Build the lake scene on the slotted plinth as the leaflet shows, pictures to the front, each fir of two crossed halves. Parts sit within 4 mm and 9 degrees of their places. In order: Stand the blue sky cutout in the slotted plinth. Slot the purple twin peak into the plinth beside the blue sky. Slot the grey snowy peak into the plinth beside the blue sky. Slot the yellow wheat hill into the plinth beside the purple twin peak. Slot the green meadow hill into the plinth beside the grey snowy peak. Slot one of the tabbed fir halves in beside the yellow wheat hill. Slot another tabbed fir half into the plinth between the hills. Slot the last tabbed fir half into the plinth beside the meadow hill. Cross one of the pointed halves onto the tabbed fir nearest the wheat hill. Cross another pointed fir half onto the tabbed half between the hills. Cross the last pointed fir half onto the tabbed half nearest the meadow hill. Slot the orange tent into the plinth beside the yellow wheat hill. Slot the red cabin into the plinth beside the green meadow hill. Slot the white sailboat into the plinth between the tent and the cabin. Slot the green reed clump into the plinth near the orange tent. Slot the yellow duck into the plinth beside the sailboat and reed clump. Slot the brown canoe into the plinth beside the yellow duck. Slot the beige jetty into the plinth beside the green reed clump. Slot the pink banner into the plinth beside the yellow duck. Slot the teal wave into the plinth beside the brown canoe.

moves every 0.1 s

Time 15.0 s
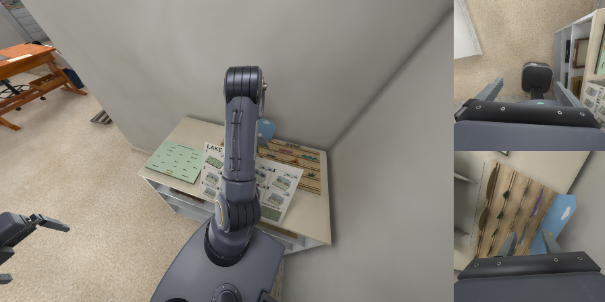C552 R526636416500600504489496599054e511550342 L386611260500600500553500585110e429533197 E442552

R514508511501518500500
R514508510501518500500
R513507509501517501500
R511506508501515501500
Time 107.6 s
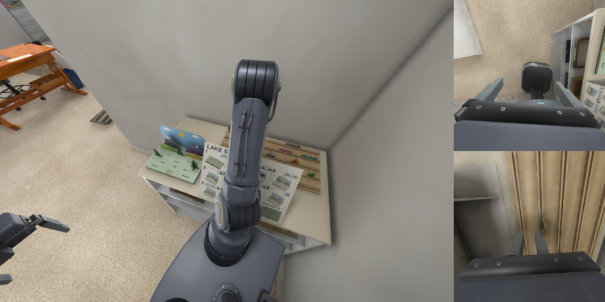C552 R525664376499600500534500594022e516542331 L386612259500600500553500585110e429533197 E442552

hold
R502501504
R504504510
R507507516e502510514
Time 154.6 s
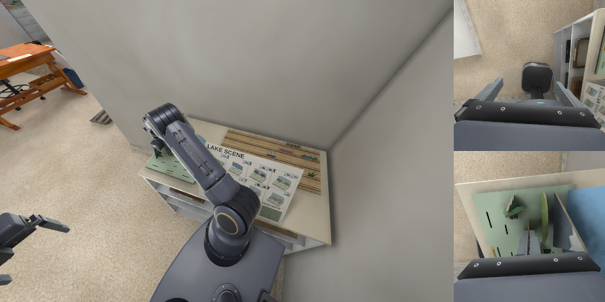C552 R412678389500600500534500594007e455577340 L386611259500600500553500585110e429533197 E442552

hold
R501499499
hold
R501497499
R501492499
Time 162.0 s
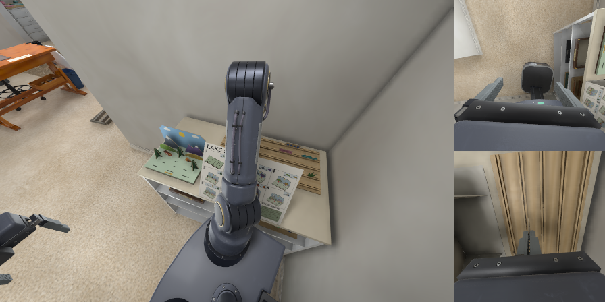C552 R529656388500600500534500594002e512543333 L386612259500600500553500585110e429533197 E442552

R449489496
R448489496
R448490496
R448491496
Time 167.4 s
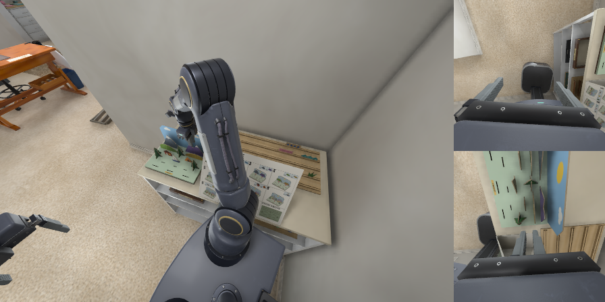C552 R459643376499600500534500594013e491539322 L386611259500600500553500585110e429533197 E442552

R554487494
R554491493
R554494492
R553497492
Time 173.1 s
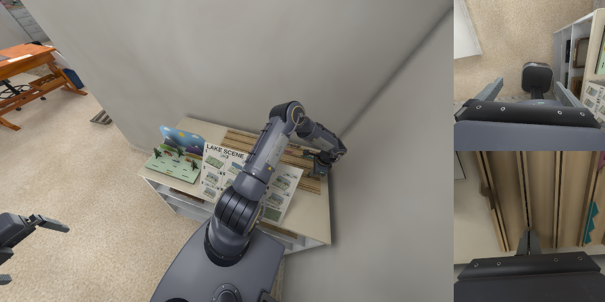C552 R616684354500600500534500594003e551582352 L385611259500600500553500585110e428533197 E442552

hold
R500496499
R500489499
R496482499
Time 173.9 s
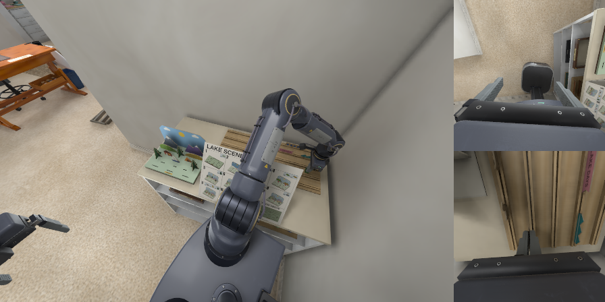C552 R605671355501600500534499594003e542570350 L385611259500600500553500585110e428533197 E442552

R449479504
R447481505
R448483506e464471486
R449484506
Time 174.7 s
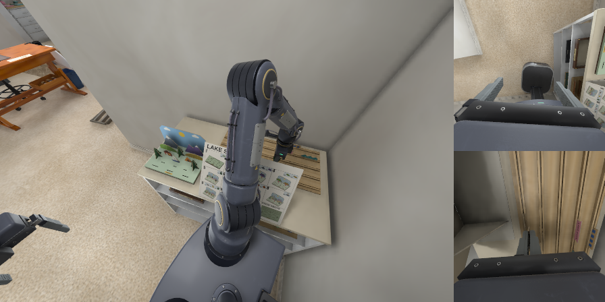C552 R560656362501600500534499594003e515543333 L386611259500600500553500585110e429533197 E442552

R448484511
R448484511
R448485512e495487474
R448485512e494490480
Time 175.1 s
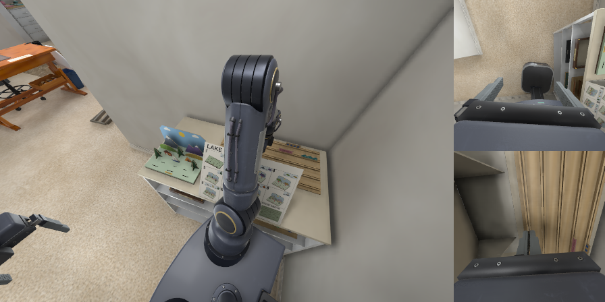C552 R538650367501600500534500594003e512536320 L386611259500600500553500585110e429533197 E442552

R447484512e489493484
R447484511
R448485510
R448486509
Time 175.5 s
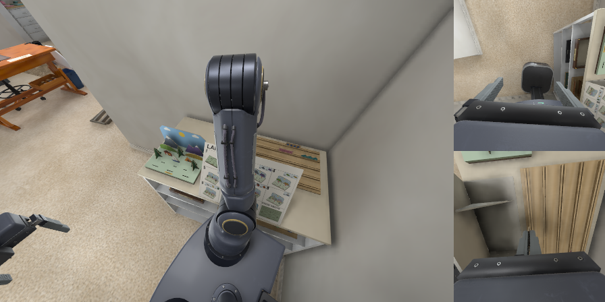C552 R515644372501600500534500594003e504534314 L386611259500600500553500585110e429533197 E442552

R446486508
R446488506
R446490504
R446493501
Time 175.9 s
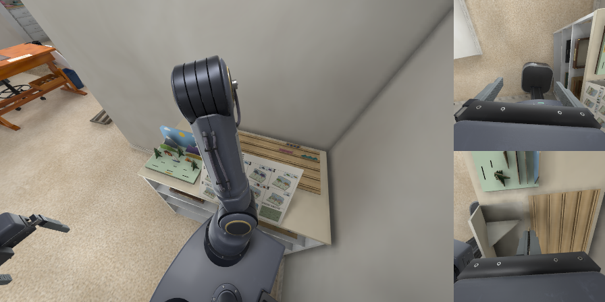C552 R492639374501600500534500594003e491535311 L386611259500600500553500585110e429533197 E442552

R445496499
R445501496
R446505493
R448510490
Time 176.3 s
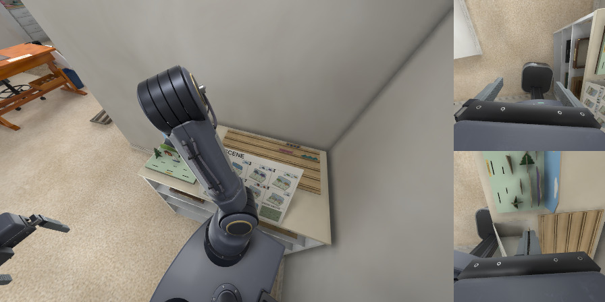C552 R468641373501600500534500594003e478538308 L386611259500600500553500585110e429533197 E442552

R450516487
R454523487
R458531486
R465537486
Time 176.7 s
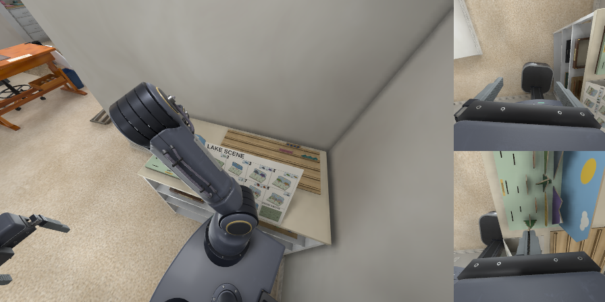C552 R449652367501600500534500594003e465544306 L386611259500600500553500585110e429533197 E442552

R472541488
R480542491
R489539495
R494535497
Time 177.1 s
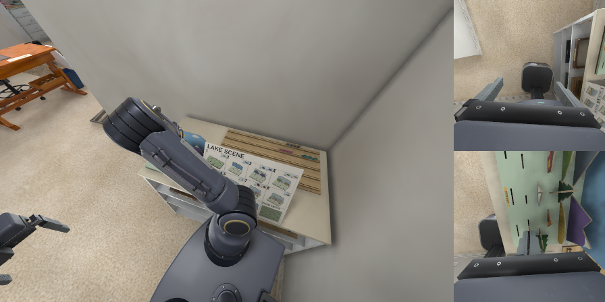C552 R441670364500600500534500594003e454554310 L386611259500600500553500585110e429533197 E442552

R498528498
R500520499
R501513499
R501507500
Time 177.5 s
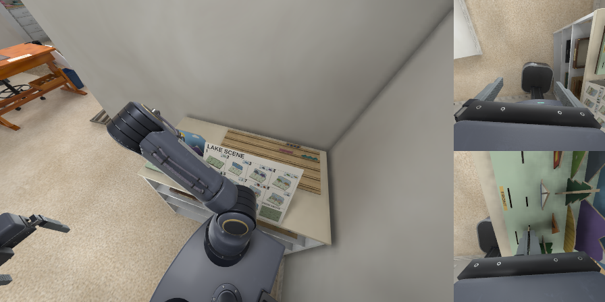C552 R441678363500600500534500594003e451559314 L386611259500600500553500585110e429533197 E442552

R501503500
hold
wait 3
R501499499
R502499499
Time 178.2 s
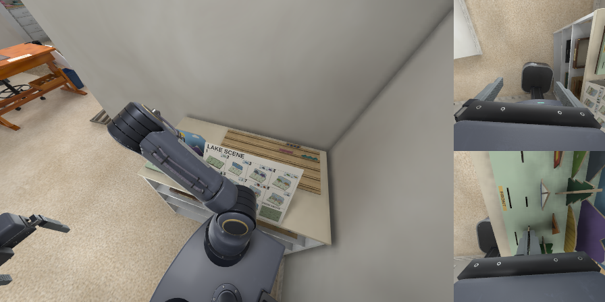C552 R441679363500600500534500594003e451559314 L386611259500600500553500585110e429533197 E442552

hold
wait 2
R500500499
R500502499
R500504500
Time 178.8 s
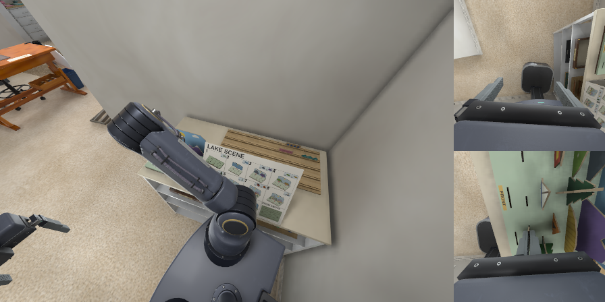C552 R441679363500600500534500594003e450560315 L386611259500600500553500585110e429533197 E442552

R500505500
R501503500
R501501499
hold
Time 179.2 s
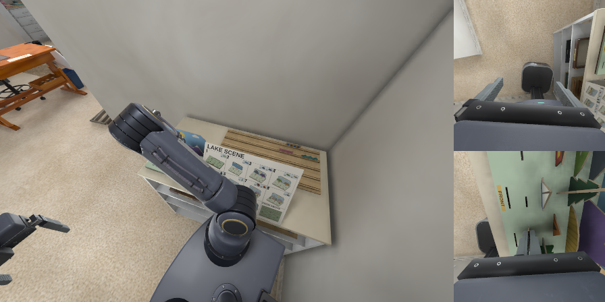C552 R441681363500600500534500594003e450561315 L386611259500600500553500585110e429533197 E442552

hold
R501503500
R501506500500500500511
hold
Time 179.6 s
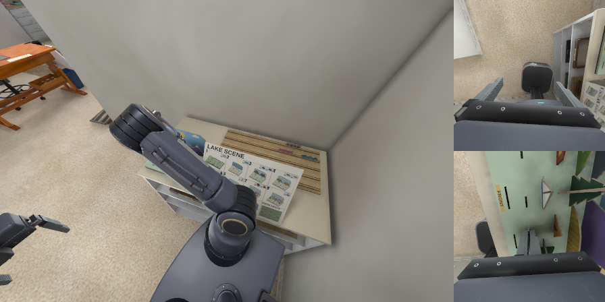C552 R441683363500600500534500594003e450562316 L386611259500600500553500585110e429533197 E442552

hold
hold
hold
hold
hold
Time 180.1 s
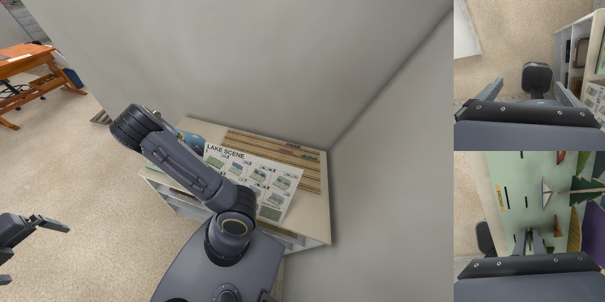C552 R441683363500600500534500594014e449562316 L386611259500600500553500585110e429533197 E442552

R500493499
R500484499
R501473499
R502464500
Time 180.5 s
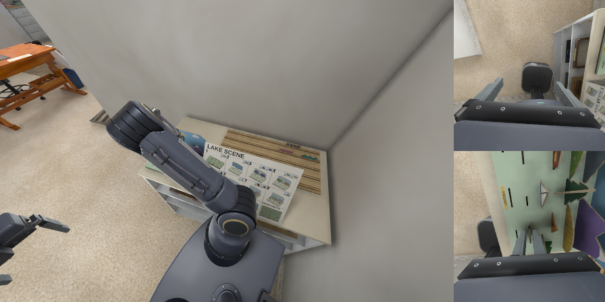C552 R441674363500600500534500594014e452558313 L386612259500600500553500585110e429533197 E442552

R506458503
R513455507
R521455511
R528457514
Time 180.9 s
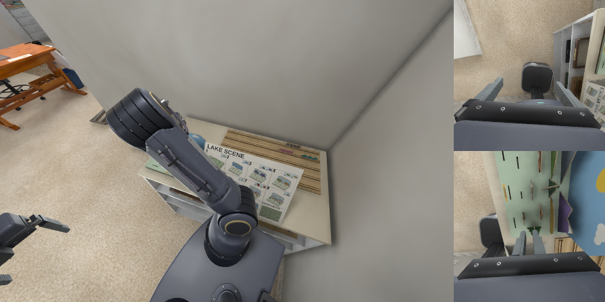C552 R447655367500600500534500594014e460548308 L386612259500600500553500585110e429533197 E442552

R534461515
R539465515
R544472513
R548478511
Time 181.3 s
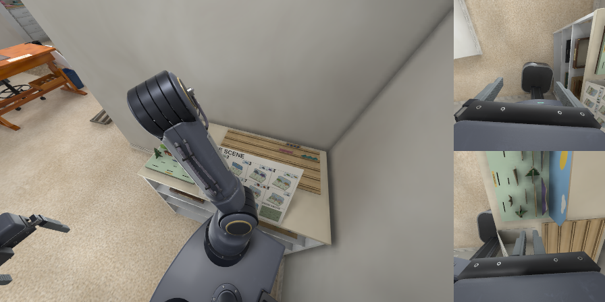C552 R465642373500600500534500594014e473540308 L386612259500600500553500585110e429533197 E442552

R551486508
R553493505
R554500501
R554505497
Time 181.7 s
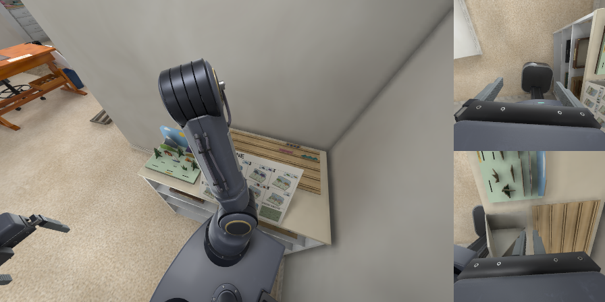C552 R487640375500600500534500594014e486536311 L386611259500600500553500585110e429533197 E442552

R553508493
R553511491
R551513489
R551515487500500500509
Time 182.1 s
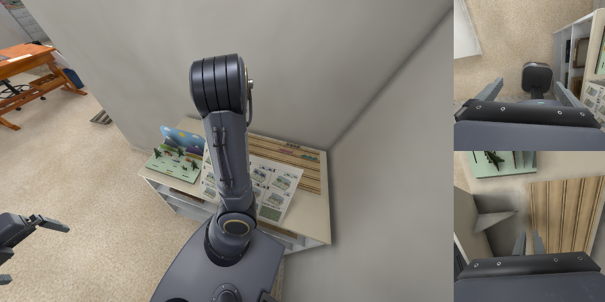C552 R510645371500600500534500594014e498534313 L386611259500600500553500585110e429533197 E442552

R551516485
R549516485
R549516483
R548517482
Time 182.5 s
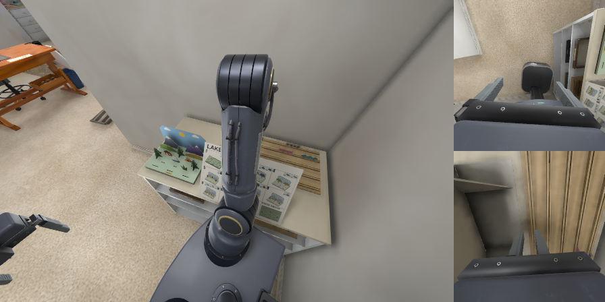C552 R531652365499600500534500594023e509535317 L386611259500600500553500585110e429533197 E442552

R547517481
R549517481
R549516480
R549516478
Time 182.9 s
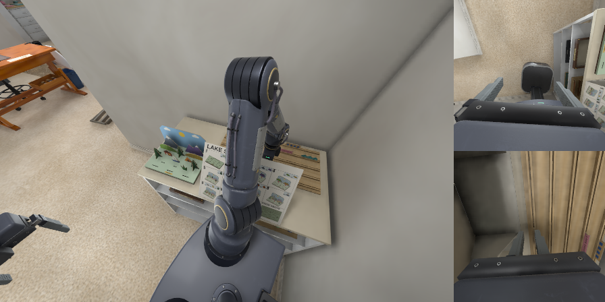C552 R551660357499600500534500594023e513539325 L386611259500600500553500585110e429533197 E442552

R549516478
R548516478
R547515477
R544513477
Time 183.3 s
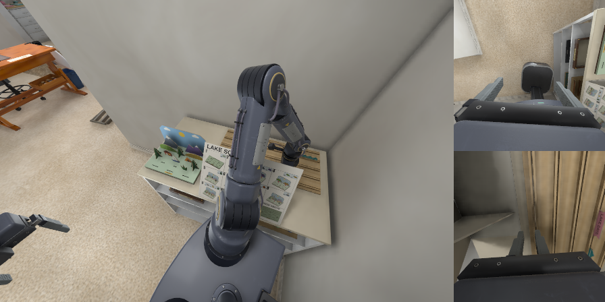C552 R571667348500600500534500594023e521547336 L386611259500600500553500585110e429533197 E442552

R540511478
R534509482
R527507486
R522506488
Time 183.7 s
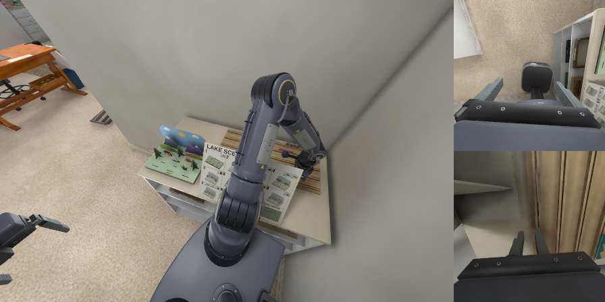C552 R585671341500600500534500594023e531555342 L385611259500600500553500585110e429533197 E442552

R515504491
R510502494
R505500496
hold
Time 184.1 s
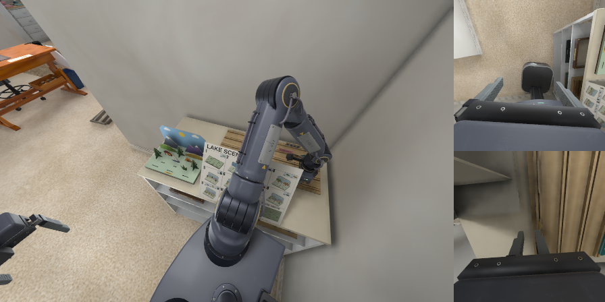C552 R589672339500600500534500594023e535557343 L385611259500600500553500585110e429533197 E442552

hold
hold
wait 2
R502503504
R504507510
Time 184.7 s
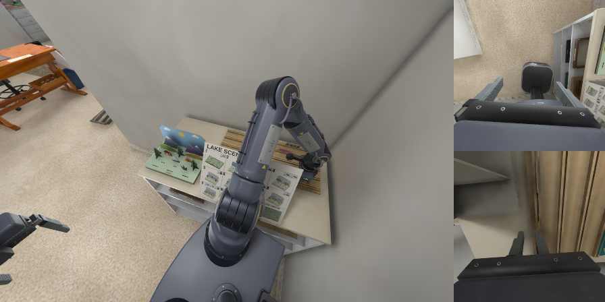C552 R589673341500600500534500594023e535558344 L385611259500600500553500585110e429533197 E442552

R506512514
R506517515
R505519510
R502519504
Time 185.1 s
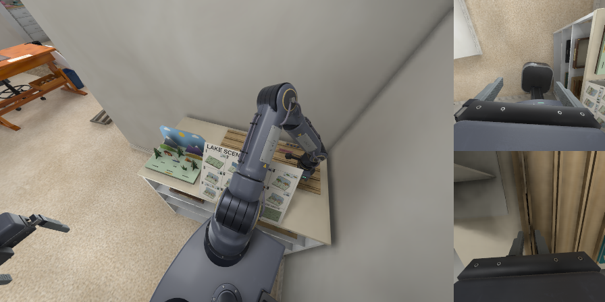C552 R591681346500600500534501594023e537564348 L385611259500600500553500585110e429533197 E442552

R500514500
R500509499
R500504499
hold
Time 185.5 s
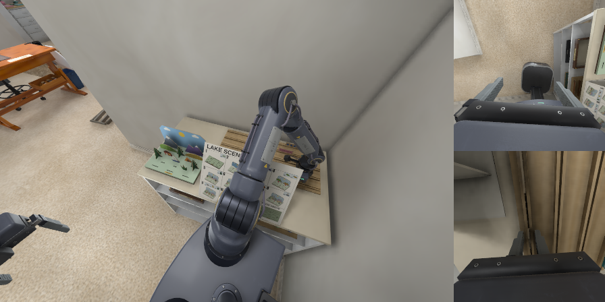C552 R591684346500600500534500594023e539568350 L385611259500600500553500585110e429533197 E442552

hold
R500499499501499500478
hold
R500499498500500500500
hold
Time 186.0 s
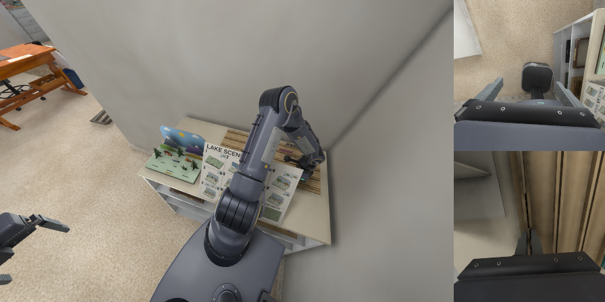C552 R591684346500600500533500594003e539567350 L385611259500600500553500585110e429533197 E442552

R500499499
hold
R500498499
R500492499
R499485499
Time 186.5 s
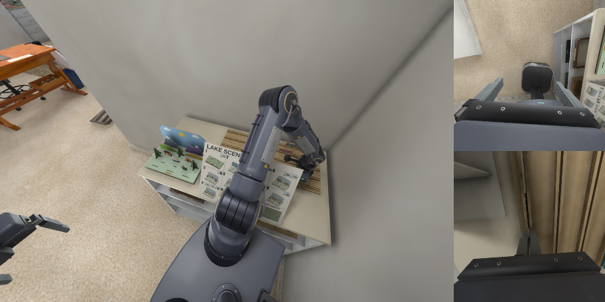C552 R591683346500600500533500594003e539567349 L385611259500600500553500585110e428533197 E442552

R494480501
R487478503
R476476507
R465475510
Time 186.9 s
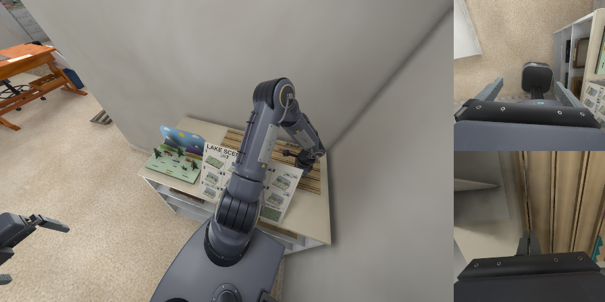C552 R586674348500600500533500594003e532558345 L385611259500600500553500585110e428533197 E442552

R457474512
R454475513
R453476514
R452476514
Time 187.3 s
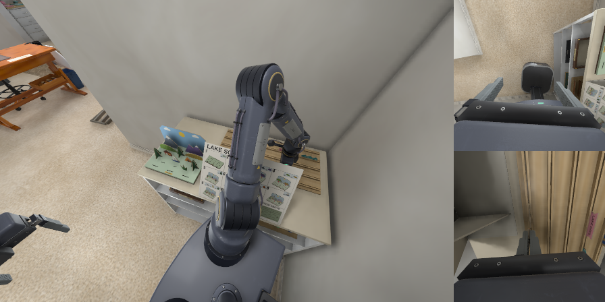C552 R566663354500600500534500594003e519545335 L386611259500600500553500585110e429533197 E442552

R452477514
R453478514
R452478514e510482459
R450478515e525486459
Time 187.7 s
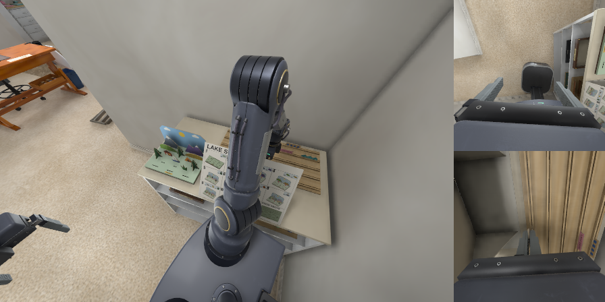C552 R546654360500600500533500594003e517536318 L386612259500600500553500585110e429533197 E442552

R451479514e532494467
R451479513e527499479
R450480513e515501491
R451482513
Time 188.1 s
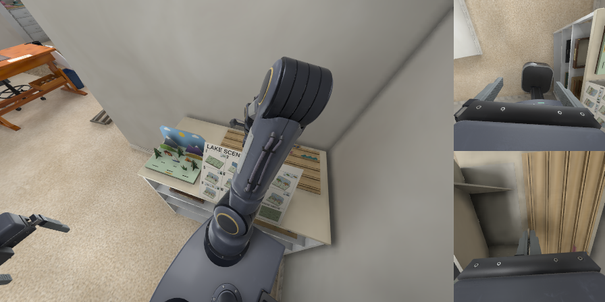C552 R524645367500600500533500594003e528534308 L385611259500600500553500585110e429533197 E442552

R449483513
R448484511
R447487510
R447490509
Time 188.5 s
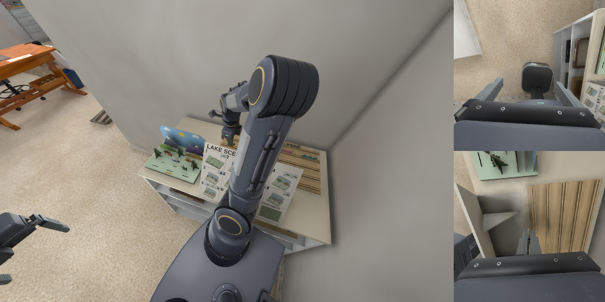C552 R502639372500600500534500594003e522534311 L386611259500600500553500585110e429533197 E442552

R446495507
R446500505
R446506502500501500500e457503510
R447510500e454505509
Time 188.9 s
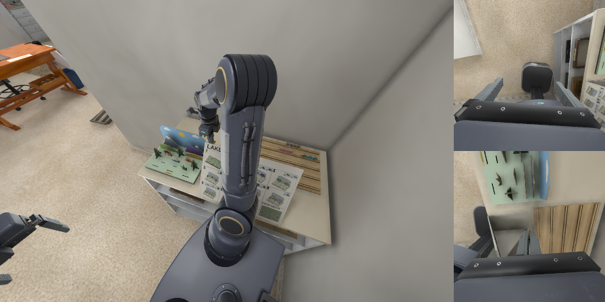C552 R478639375500600500534500594003e506535317 L386611259500600500553500585110e429533197 E442552

R448515498
R450519497
R452524496
R454527495
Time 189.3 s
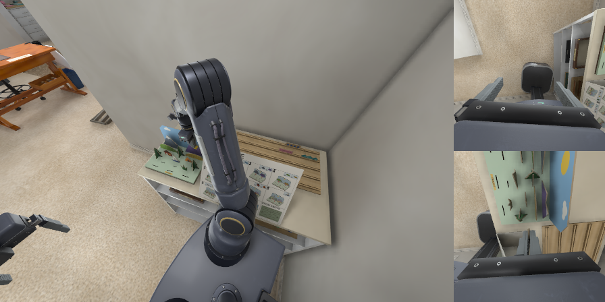C552 R456647374501600500534500594003e487540321 L386612259500600500553500585110e429533197 E442552

R455530493
R457530493501500501500
R459532493
R462533494
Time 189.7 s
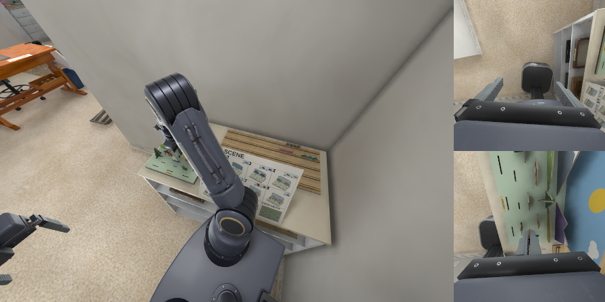C552 R437661371501600500534500594003e470549323 L386612259500600500553500585110e429533197 E442552

R468532495
R474530495
R484526497
R492522498
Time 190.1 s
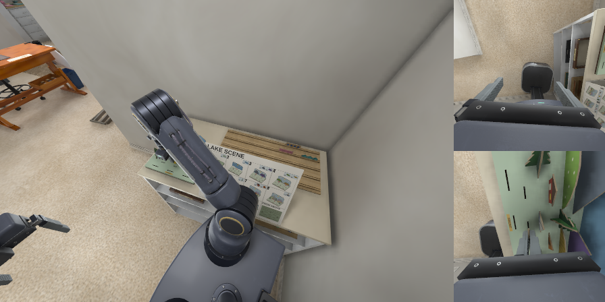C552 R426674369500600500534500594003e459559326 L386612259500600500553500585110e429533197 E442552

R497516499
R500510499
hold
R501501499
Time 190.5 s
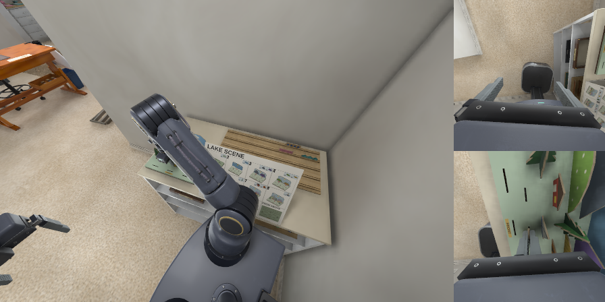C552 R425679369500600500534500594003e456562327 L386612259500600500553500585110e429533197 E442552

hold
hold
R500500500
R500502500
R500504499
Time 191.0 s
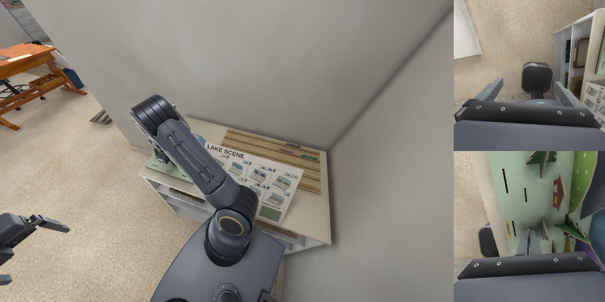C552 R425680369500600500534500594003e456562327 L386612259500600500553500585110e429533197 E442552

R501505499
hold
hold
hold
R500503500
